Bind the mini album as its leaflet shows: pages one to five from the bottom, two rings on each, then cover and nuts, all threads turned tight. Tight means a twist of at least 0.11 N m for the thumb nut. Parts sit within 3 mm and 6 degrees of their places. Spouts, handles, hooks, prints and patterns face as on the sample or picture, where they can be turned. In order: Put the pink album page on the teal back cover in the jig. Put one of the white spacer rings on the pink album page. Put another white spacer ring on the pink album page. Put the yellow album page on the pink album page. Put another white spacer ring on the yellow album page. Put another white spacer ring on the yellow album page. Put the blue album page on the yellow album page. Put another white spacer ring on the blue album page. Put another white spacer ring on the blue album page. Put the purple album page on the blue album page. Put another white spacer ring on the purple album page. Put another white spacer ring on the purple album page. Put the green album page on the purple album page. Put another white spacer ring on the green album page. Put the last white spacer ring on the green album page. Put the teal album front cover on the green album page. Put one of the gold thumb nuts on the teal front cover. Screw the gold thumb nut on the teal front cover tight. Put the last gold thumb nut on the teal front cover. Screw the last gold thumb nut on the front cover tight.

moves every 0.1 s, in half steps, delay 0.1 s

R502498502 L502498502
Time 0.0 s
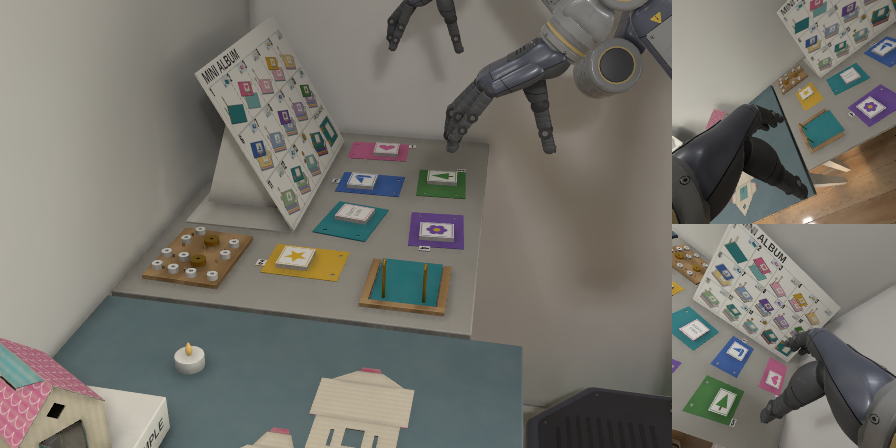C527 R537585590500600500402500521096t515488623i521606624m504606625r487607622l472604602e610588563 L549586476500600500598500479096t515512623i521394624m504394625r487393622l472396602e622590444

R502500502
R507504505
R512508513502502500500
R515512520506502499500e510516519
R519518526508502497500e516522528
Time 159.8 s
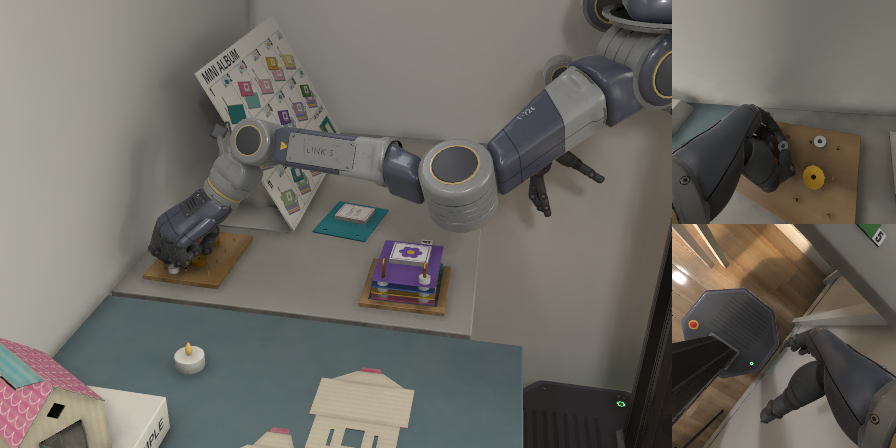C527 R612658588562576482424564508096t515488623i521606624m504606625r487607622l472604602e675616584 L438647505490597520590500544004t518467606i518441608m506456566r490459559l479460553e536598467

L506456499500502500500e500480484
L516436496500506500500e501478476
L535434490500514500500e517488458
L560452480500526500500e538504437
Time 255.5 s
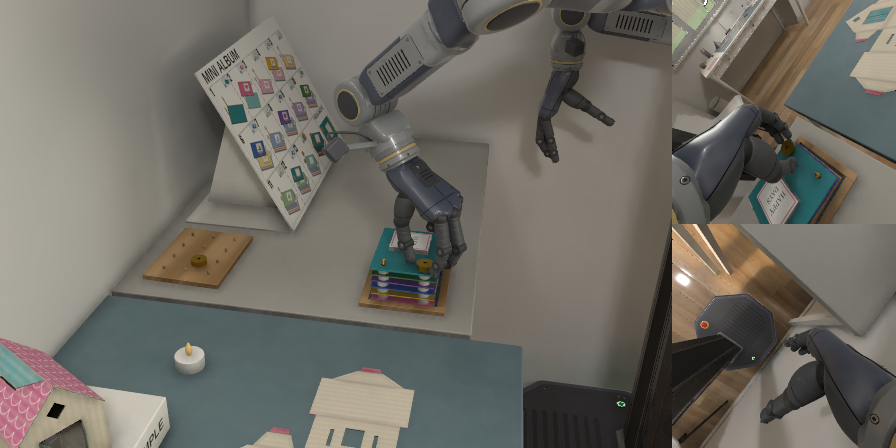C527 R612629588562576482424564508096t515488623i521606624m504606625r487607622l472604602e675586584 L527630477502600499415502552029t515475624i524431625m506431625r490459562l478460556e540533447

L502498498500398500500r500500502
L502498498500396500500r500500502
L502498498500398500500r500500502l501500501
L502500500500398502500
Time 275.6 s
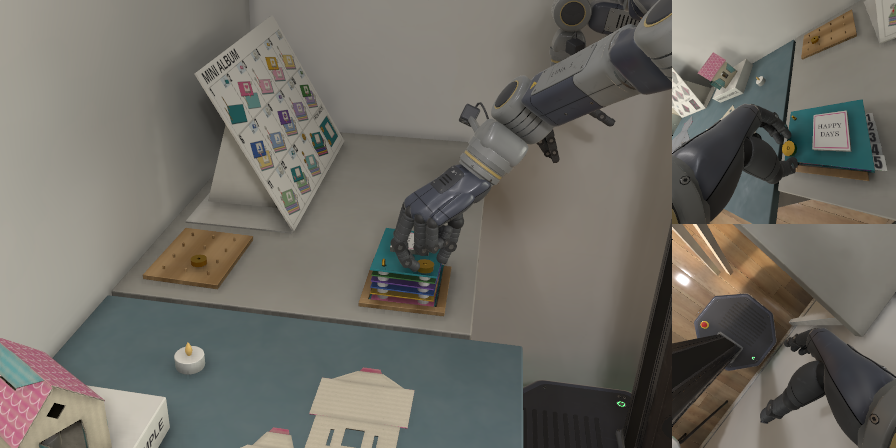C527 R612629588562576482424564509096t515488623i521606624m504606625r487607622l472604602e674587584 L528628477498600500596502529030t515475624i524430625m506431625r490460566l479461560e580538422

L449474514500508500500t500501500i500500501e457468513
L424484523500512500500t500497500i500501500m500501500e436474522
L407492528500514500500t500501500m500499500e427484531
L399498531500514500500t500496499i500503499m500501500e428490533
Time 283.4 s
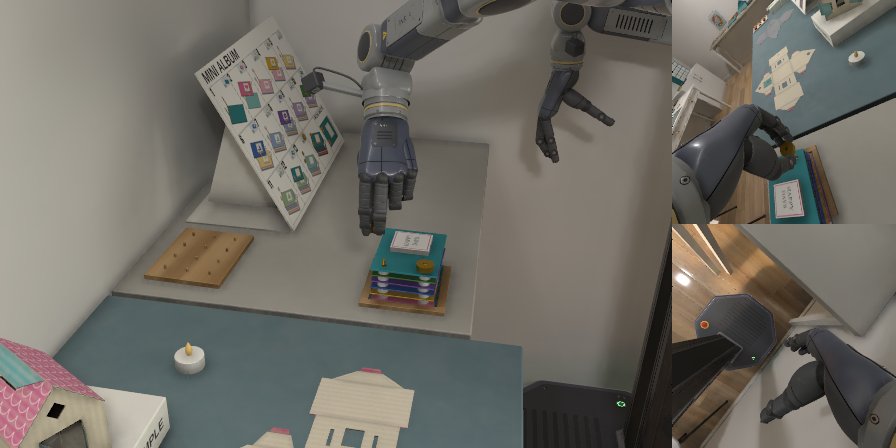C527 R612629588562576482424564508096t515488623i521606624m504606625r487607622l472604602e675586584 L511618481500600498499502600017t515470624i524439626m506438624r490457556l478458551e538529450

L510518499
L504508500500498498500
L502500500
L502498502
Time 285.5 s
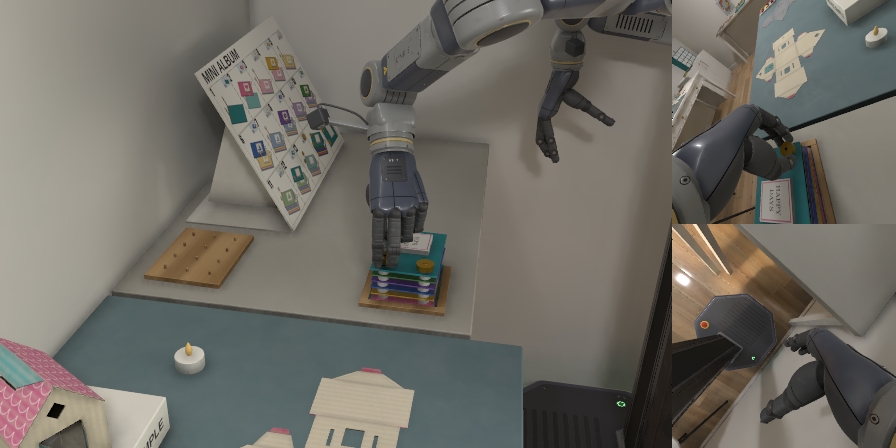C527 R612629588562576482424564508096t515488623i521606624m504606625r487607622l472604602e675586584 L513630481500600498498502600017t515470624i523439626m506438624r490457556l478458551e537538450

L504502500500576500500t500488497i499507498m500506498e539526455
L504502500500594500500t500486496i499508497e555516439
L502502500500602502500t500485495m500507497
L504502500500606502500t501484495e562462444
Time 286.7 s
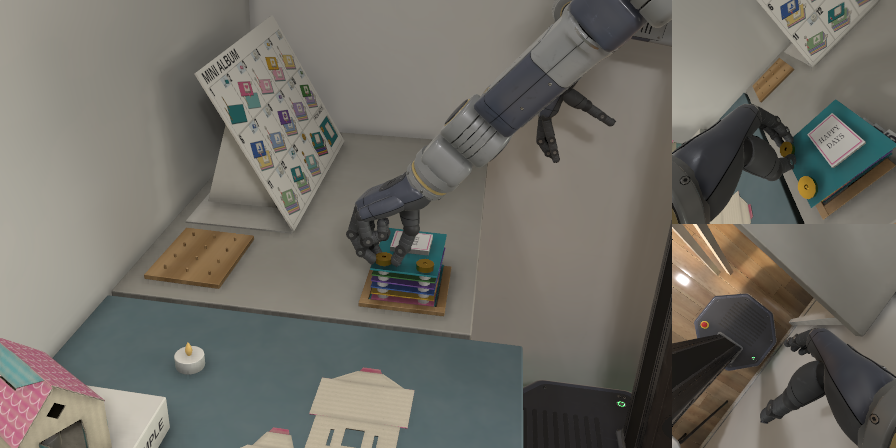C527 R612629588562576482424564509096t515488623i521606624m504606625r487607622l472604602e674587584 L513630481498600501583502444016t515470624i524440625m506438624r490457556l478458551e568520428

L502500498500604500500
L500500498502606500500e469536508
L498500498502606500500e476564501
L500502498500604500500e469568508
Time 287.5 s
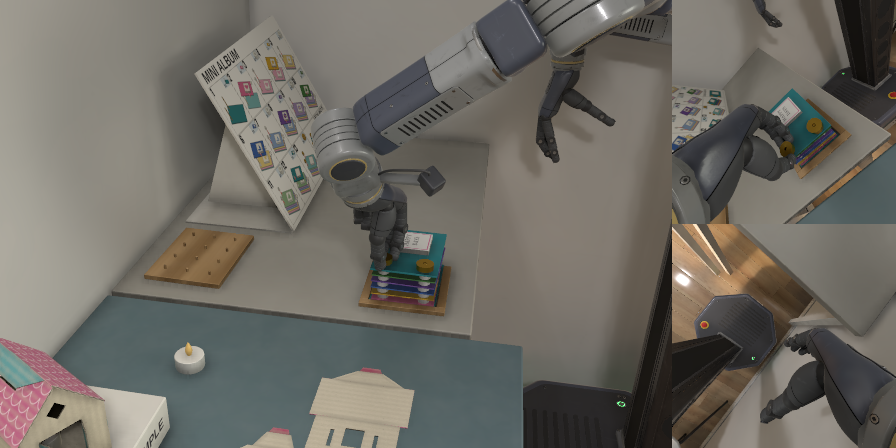C527 R612629588562576482424564509096t515488623i521606624m504606625r487607622l472604602e674587584 L514631480501600502443502418016t515470624i524440625m506438624r490457556l478458551e549536438

L498502500500604500500
L498502500500604500500
L498502502498606500500
L500502502498606500500e466494549
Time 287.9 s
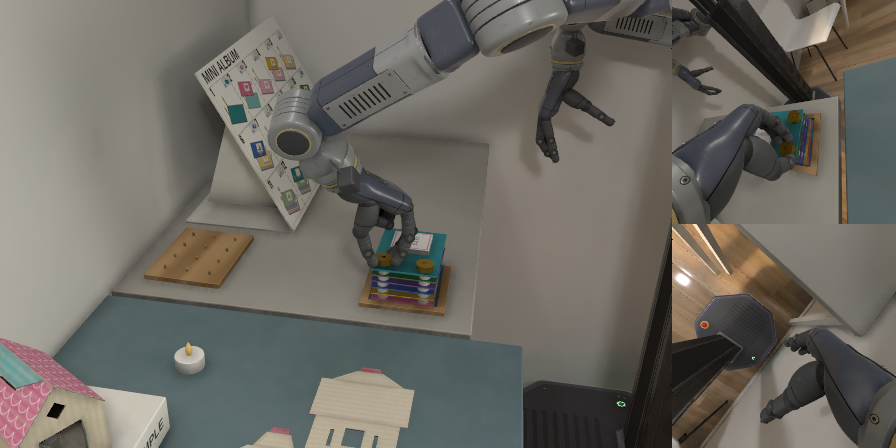C527 R612629588562576482424564509096t515488623i521606624m504606625r487607622l472604602e674587584 L513631480502600501402502483016t515470624i524440625m506438624r490457556l478458551e537536451

L500500502500606500500e474500537
L500502502500602500500
L500500502500584500500
L500498502500564500500t500489497i499505498m500506498
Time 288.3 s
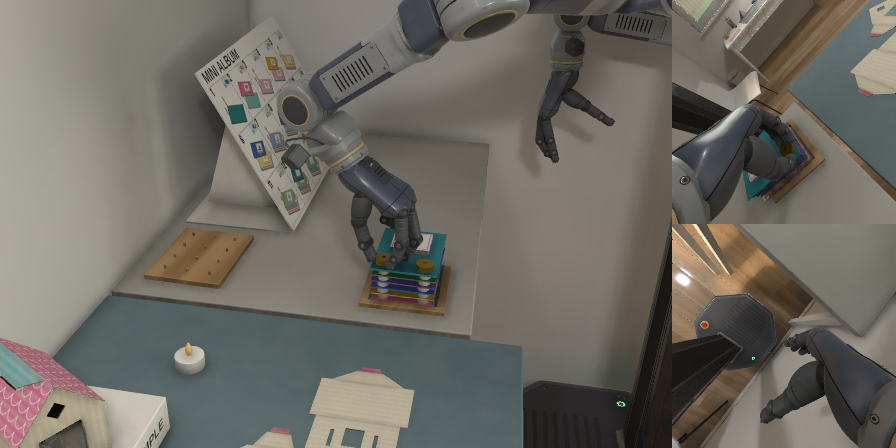C527 R612629588562576482424564508096t515488623i521606624m504606625r487607622l472604602e675586584 L513631480502600499417502556016t515470624i524440625m506438624r490457556l478458551e533533458

L500498502500536502500t500496499i500502499m500502499
Lt500501500i500499500m500499500
Lt500502500i500498500m500498500
L502500502500500500500t500503500i500497500m500497500
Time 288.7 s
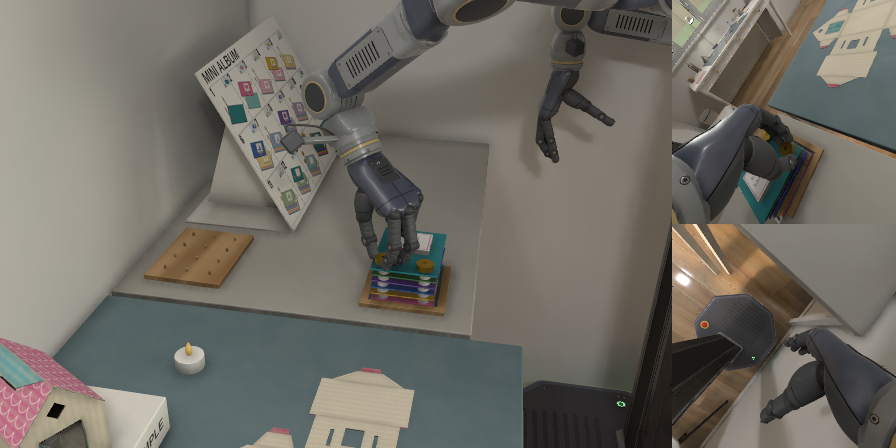C527 R612629588562576482424564508096t515488623i521606624m504606625r487607622l472604602e675586584 L513630480501600499431502573020t515471624i524438625m506436624r490457556l478458551e532532459

Lt500504500i500496500m500496500
hold
L502498500i500495500r500501502l500501501
Lr500502506l501502505
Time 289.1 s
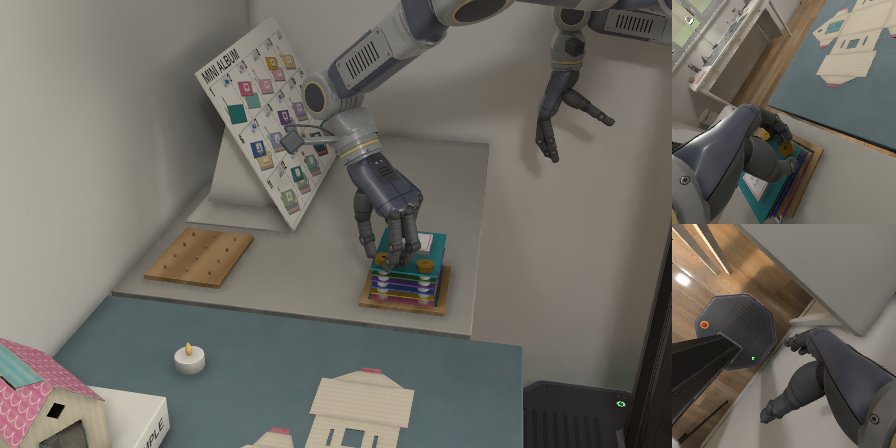C527 R612629588562576482424564508096t515488623i521606624m504606625r487607622l472604602e675586584 L513631480501600499431502573027t515475624i524433625m506432624r490457556l478459551e532532459

Lm500499501r500501504l501501504e494482515
Lr500503504l501501506e489468528
Lr500502504e487464538
Lt500501500m500499500l500501504e489466538
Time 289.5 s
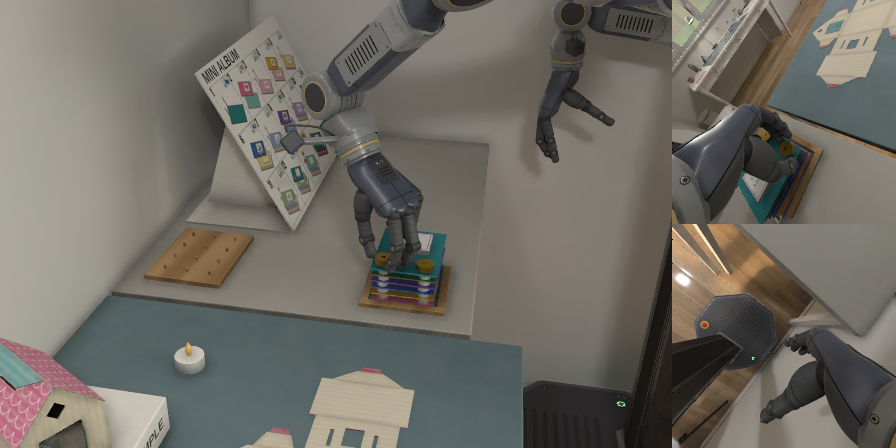C527 R612629588562576482424564509096t515488623i521606624m504606625r487607622l472604602e675586584 L513631480501600499431502573029t515475624i524431625m506431625r490460562l479461557e530526464

L502496502500482500500l500500502e497494508
L502496500500458500500r500500502e508534469
L502498498500432500500l501500501e516548452
L501498496500410500500
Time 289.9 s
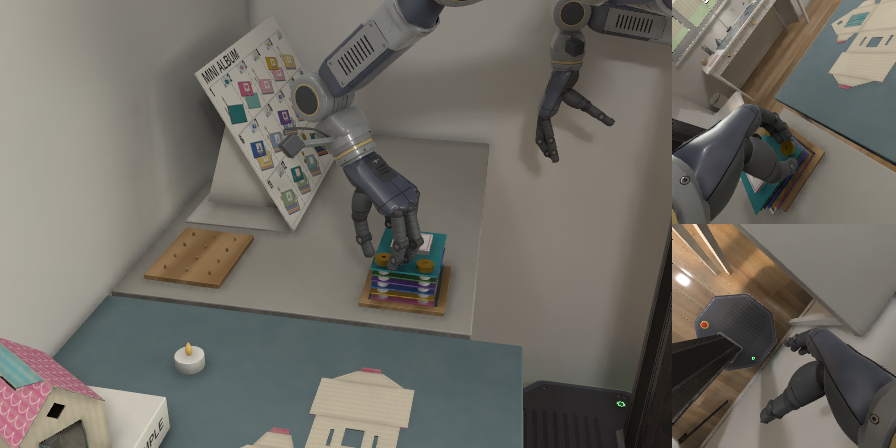C527 R612629588562576482424564508096t515488623i521606624m504606625r487607622l472604602e675586584 L513630480502600499413502549030t515476624i524431625m506430625r490461565l478461559e532530460

L502498498500400500500r500499501
L502498500500398500500
L502498500500396500500
L504498500500396500500
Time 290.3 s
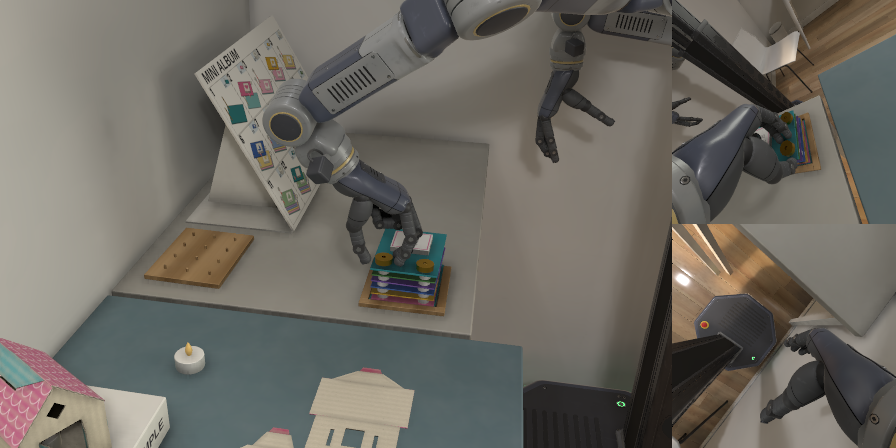C527 R612629588562576482424564508096t515488623i521606624m504606625r487607622l472604602e675586584 L513630480502600500404502473030t515476624i524431625m506430625r490460566l479461560e538535449

L504498498500398502500
L502498500500398502500
L504498500500396500500
L504498500500396500500e576480444
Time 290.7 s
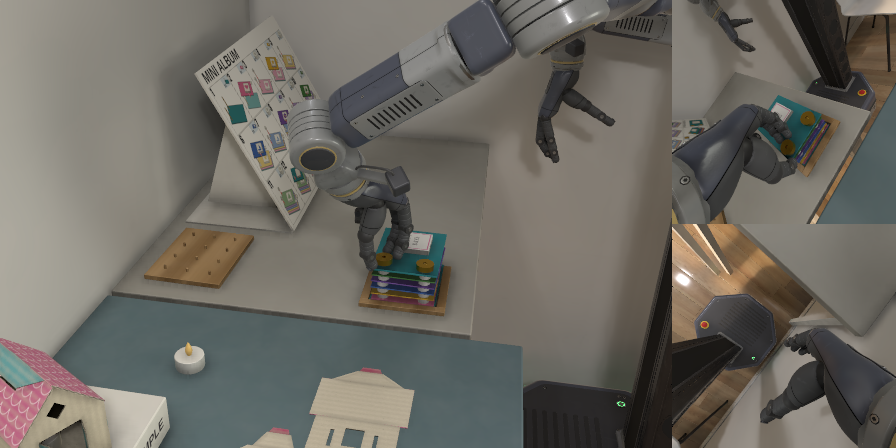C527 R612629588562576482424564509096t515488623i521606624m504606625r487607622l472604602e675586584 L513630480501600501451502413030t515476624i524431625m506430625r490460566l479461560e552534435

L504498501500398502500
L504498501500398502500
L506498501500398500500
L506498503500398500500
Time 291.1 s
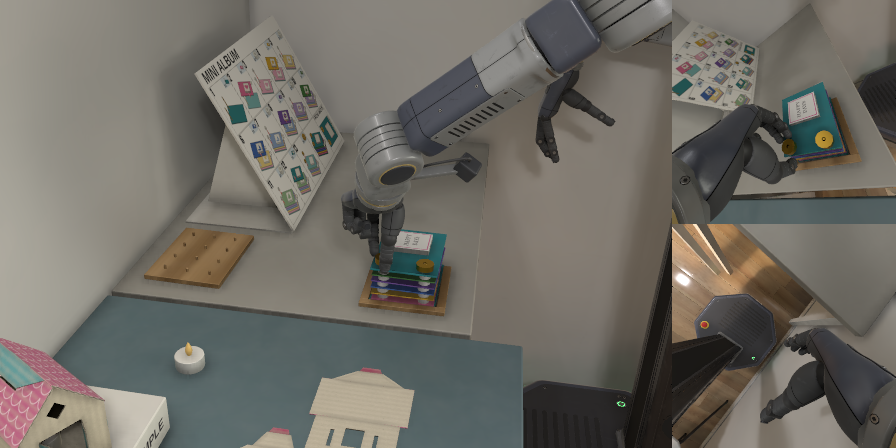C527 R612629588562576482424564509096t515488623i521606624m504606625r487607622l472604602e674587584 L513630479500600502528502404030t515476624i524431625m506430625r490460566l479461560e568528426

L504498503500396502500
L500498504500396502500
L499498504500396502500
L498498502498396502500e453484526
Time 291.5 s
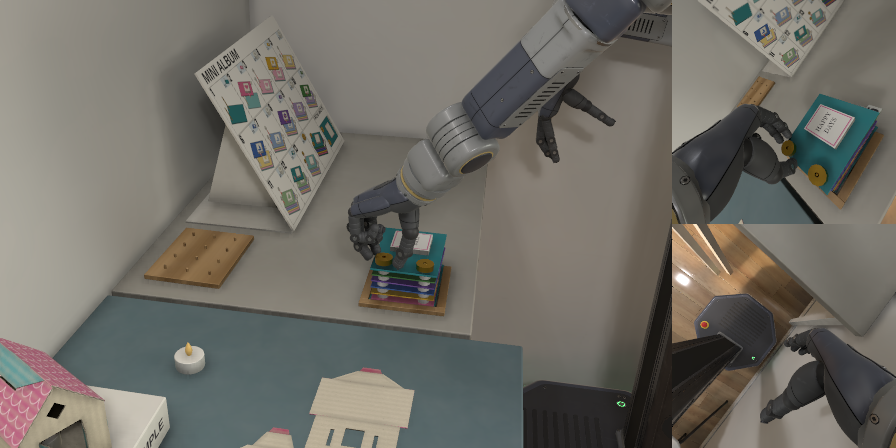C527 R612629588562576483424564509096t515488623i521606624m504606625r487607622l472604602e674587584 L513630480499600502588502452031t515476624i524431625m506430625r490460566l479461560e567519429

L498498500498396502500e469532508
L502500500498398500500e481576494
L502502502498398498500
L502500502498396498500e448592523
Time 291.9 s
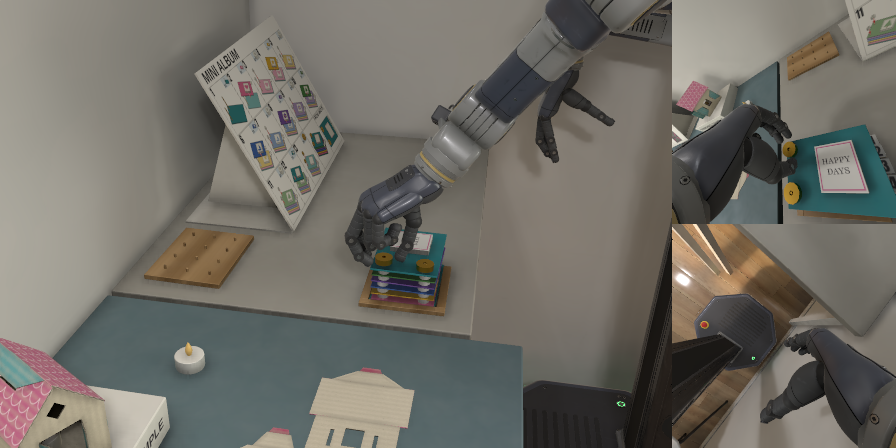C527 R612629588562576483424564509096t515488623i521606624m504606625r487607622l472604602e674586584 L513630480498600500596502529031t515476624i524431625m506430625r490460566l479461560e561531430

L500500504498396500500
L497500504498396500500e447586543
L497500504500396500500
L497498504500398500500e456560552
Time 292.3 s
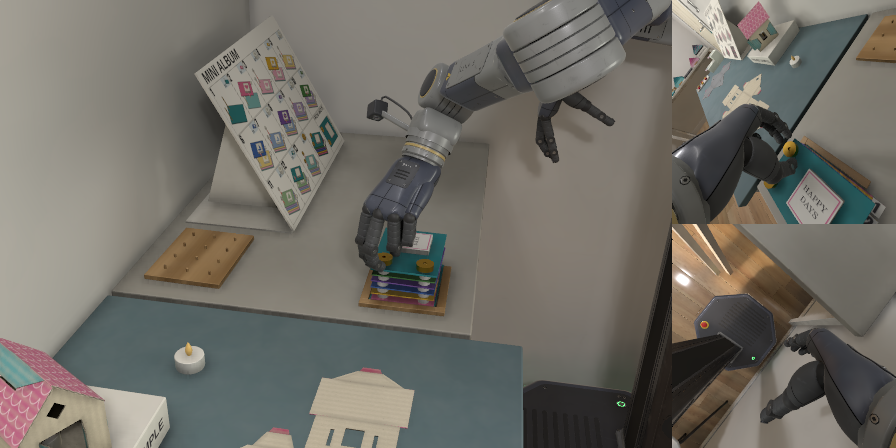C527 R612629588562576482424564509096t515488623i521606624m504606625r487607622l472604602e675586584 L513630480499600499546502589031t515476624i524431625m506430625r490460566l479461560e551549438

L500500504500410500500
L499498504498430500500e480536531
L500500502500458498500
L500498502500484500500
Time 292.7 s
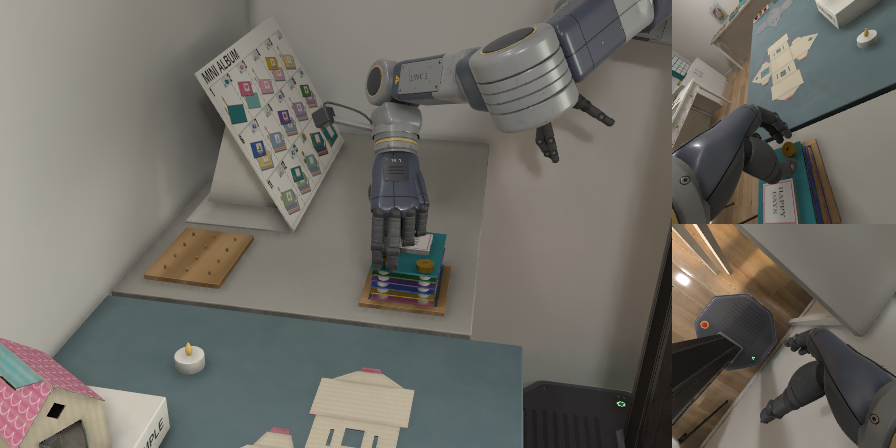C527 R612629588563576482424564508096t515488623i521606624m504606625r487607622l472604602e675587584 L513630480501600498495502600031t515476624i524431625m506430625r490460566l479461560e546557444

L502498500
hold
hold
hold
L500500504
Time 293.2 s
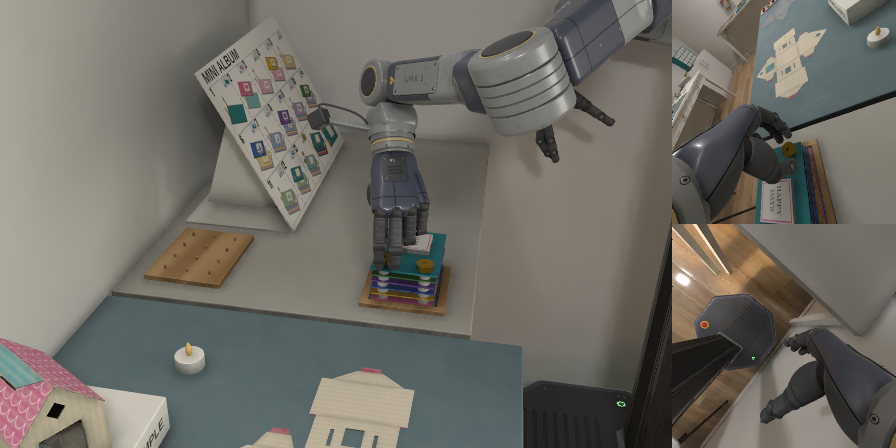C527 R612629588562576482424564508096t515488623i521606624m504606625r487607622l472604602e675587584 L513630480500600498494502600031t515476624i524431625m506430625r490460566l479461560e546557444

Lt500497500i499504500m500504500
L502500504m500505500
Lt500496500i500505500
Li500505500m500505500
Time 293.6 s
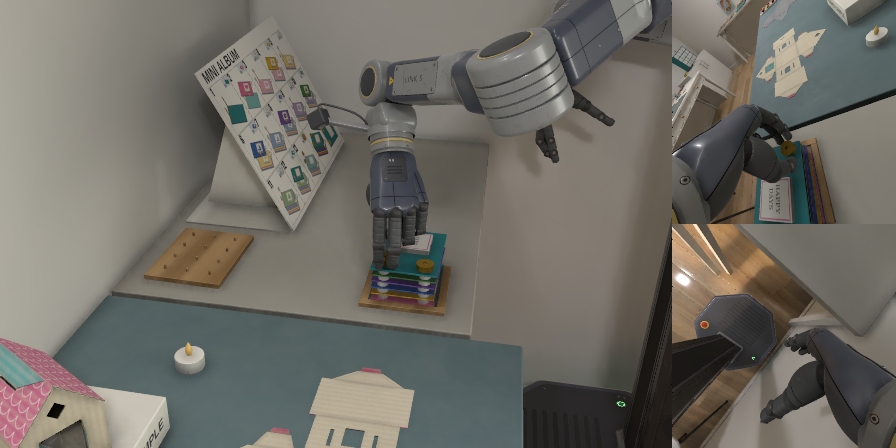C527 R612629588562576482424564508096t515488623i521606624m504606625r487607622l472604602e674587584 L513630481500600498494502600024t515473624i523435625m506434625r490460566l479461560e545558445

Lt500497500m501500500
Li500501500m500499500
Lt500497501i500499500m500499500
Lt500501500i500501500m500501500
Lt501496499i499504499m500504499r500500499l500500499
Lt501494498i499505499m500505499r500500497l500500497
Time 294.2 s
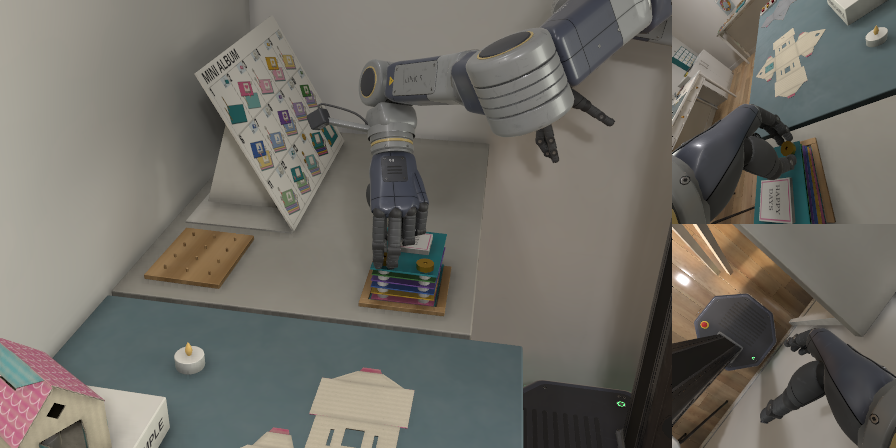C527 R612629588562576482424564508096t515488623i521606624m504606625r487607622l472604602e674587584 L513630481500600498494502600020t515471624i524437626m506435625r490460566l479461560e545558445

L502500500500504500500
L502500500500524500500t500493498i500505498m500504498r500500497l501500497
L502500502500550500500t500491497m500504498r500500497l501499497e506472483
L504502500500576500500t500490497i499505498
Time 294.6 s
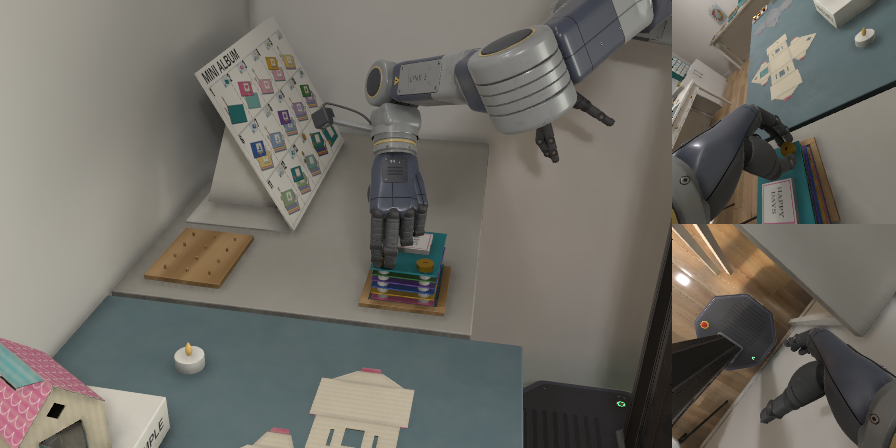C527 R612629588562576482424564508096t515488623i521606624m504606625r487607622l472604602e675587584 L513630481500600498513502599017t515470624i524439625m506437625r490460562l479461556e546555443

L504500500500594500500t500489497i499505499m500505498r500500497l500500498e522436463
L504500500500602500500t501488497r500500497l500500498
L504500500500604500500t501487496i499507498m499506498l500500498e541422459
L504500498502604500500t501485496i499507498m499507498r500499498l500499498e572442445
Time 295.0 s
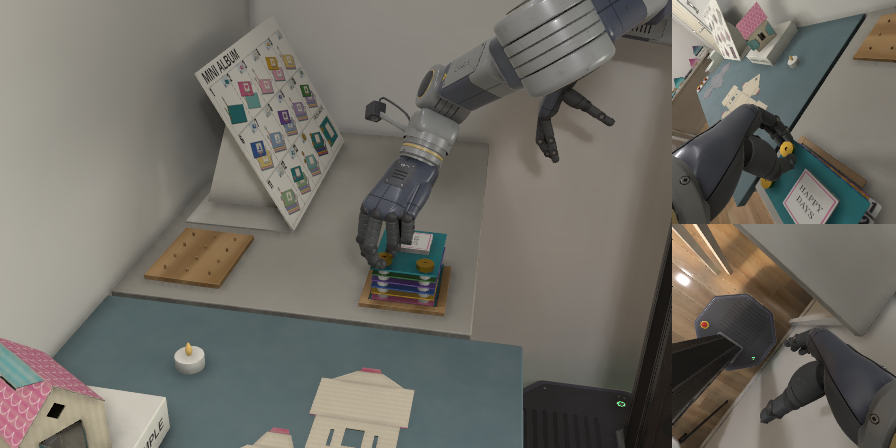C527 R612629588562576482424564508096t515488623i521606624m504606625r487607622l472604602e674587584 L513630481499600498577502564017t516469624i524439625m506437624r490460559l479460553e553540435

L504500498502604500500r500499498e601470439
L504500498500604502500l500499499e599468449
L501500496500604502500i499508498r500499499l500499499
L500500496500604500500
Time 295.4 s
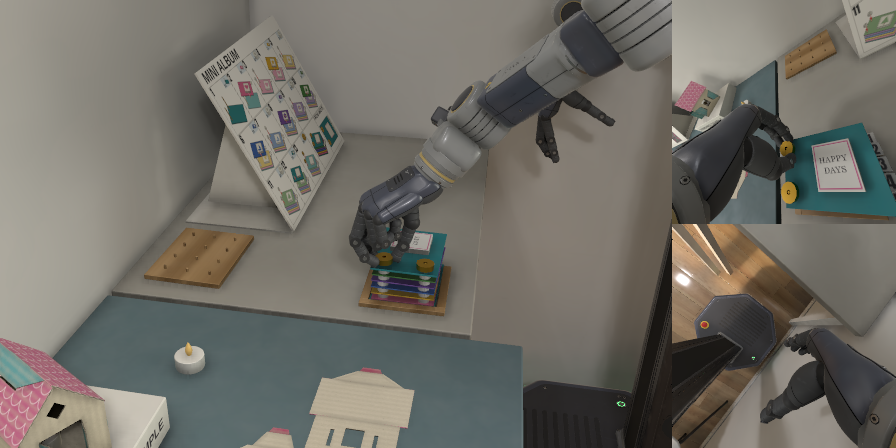C527 R612629588562576482424564509096t515488623i521606624m504606625r487607622l472604602e674587584 L514630481498600500599502490016t516469624i524439625m506437625r490459557l478459552e570530425

L498500496500604500500
L498500498502604502500t500486495r499499499
L498500498502604500500e470484518
L498500498500604500500
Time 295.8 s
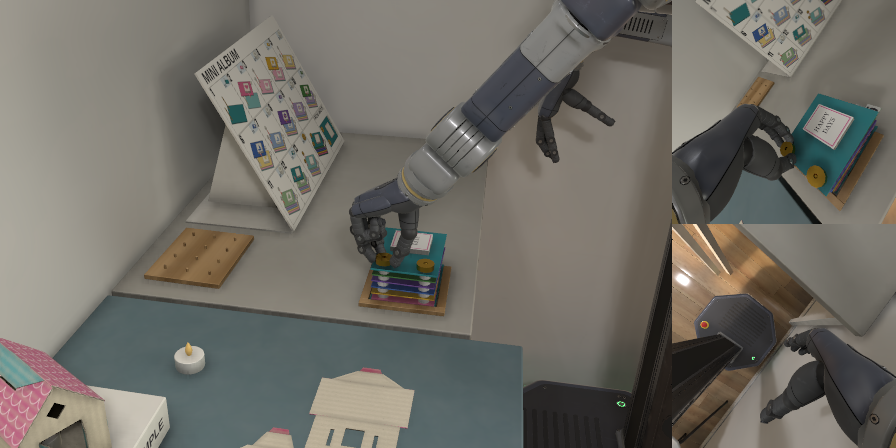C527 R612629588562576482424564508096t515488623i521606624m504606625r487607622l472604602e674587584 L514630481498600501562502422016t516469624i524439625m506437625r490458556l478459551e566520429

L496500499500604500500e465532510
L496500500502604500500e474564501
L496500500500602500500e468580506
L496502500498602500500
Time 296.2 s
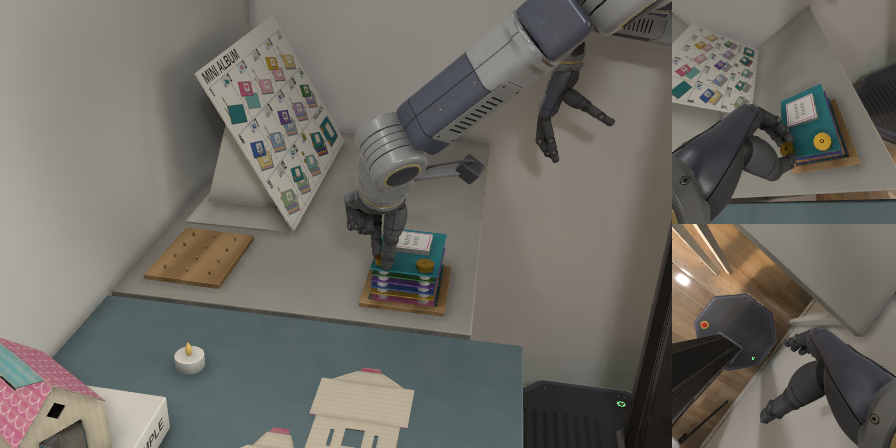C527 R612629588562576482424564509096t515488623i521606624m504606625r487607622l472604602e675586584 L514630480500600503488502401016t516469623i524439625m506437625r490458556l478458551e560531430

L496502500498602500500
L496500502500604500500
L497500504500604500500e434528557
L497500504500604500500
